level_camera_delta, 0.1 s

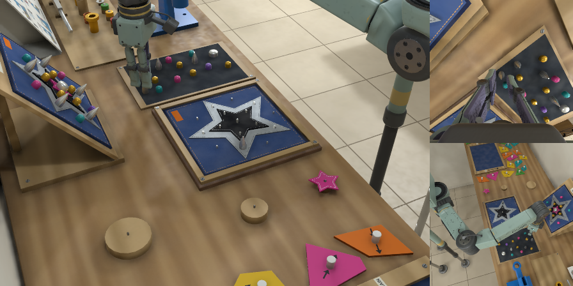R -163 636 969, 0 100 0, 25 0 97, 22. Base. Camera 681, -1 65 76, 100 2 0

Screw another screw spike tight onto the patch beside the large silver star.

R500514500 B500500500
